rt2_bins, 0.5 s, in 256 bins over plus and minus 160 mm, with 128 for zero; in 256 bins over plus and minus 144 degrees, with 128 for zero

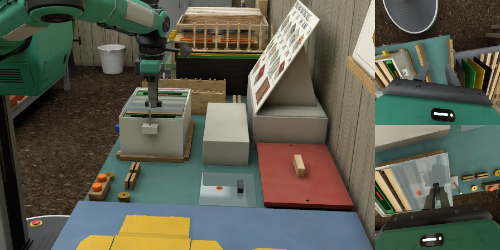R 462 -186 931, -1 0 -100, -1 -100 0, 13. L 390 226 1001, 0 0 -100, 34 94 0, 43. Base. Camera 652 -1400 1344, -8 93 -36, 100 8 0

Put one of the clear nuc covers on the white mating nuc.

0 125 129 114 128 128 128 255 128 128 128 128 128 128 155 128 128 128
